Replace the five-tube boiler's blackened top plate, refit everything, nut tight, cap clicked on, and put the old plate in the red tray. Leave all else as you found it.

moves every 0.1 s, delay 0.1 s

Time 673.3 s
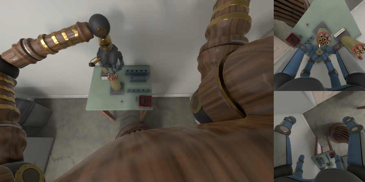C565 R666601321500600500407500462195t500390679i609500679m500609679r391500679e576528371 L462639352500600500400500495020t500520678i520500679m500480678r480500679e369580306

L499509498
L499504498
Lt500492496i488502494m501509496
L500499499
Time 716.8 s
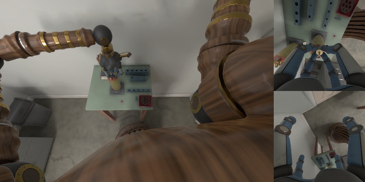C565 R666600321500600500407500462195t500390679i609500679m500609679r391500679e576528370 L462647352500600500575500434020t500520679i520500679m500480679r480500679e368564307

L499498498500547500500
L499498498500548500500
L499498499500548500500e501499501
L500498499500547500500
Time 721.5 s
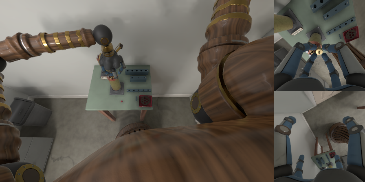C565 R666601321500600500407500462195t500390679i609500679m500609679r391500679e576528371 L462647352500600500590500543032t500526679i525500679m500474679r475500679e368567307

L500499499500453500500
L499499498500453500500e501509500
L499500498500453500500
L499500498500453500500
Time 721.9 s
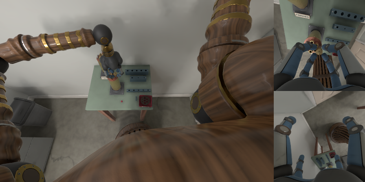C565 R666600321500600500407500462195t500390679i609500679m500609679r391500679e576528371 L462647352500600500540500592032t500526679i525500679m500474679r475500679e368570307

L500499499500453500500
L500499499500454500500
L500499498500455501500
L499499498500459501500
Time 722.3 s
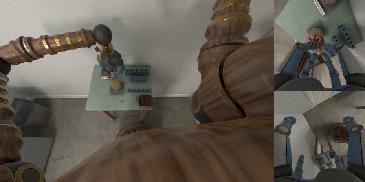C565 R666600321500600500407500462195t500390679i609500679m500609679r391500679e576528371 L462647352500600500471500596032t500526679i525500679m500474679r475500679e368572307

L499499498500467500500
L499500499500481500500e501508500
hold
hold
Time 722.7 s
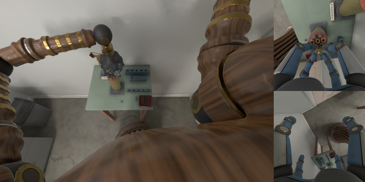C565 R666600321500600500407500462195t500390679i609500679m500609679r391500679e576528371 L462647352500600500442500582032t500526679i525500679m500474679r475500679e368574307

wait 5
L500500498
hold
hold
hold
L499499499500501500500t500496500i495500500m500505500r505500500
L499499499500502500500
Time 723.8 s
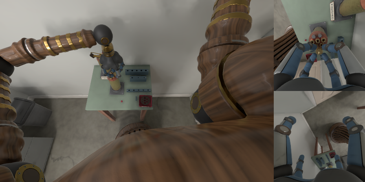C565 R666600321500600500407500462195t500390679i609500679m500609679r391500679e576528371 L462647352500600500443500582031t500525679i525500679m500474679r475500679e368574307

L499500499500502500500t500495500m500505500r505500500
L499500498501502500500t500496500i495500500m500505500r505500500
L500499498501502500500t500496500i500501500m500505500r505500500
L500499498500502500500t500498498i495501497m500505497r505500497
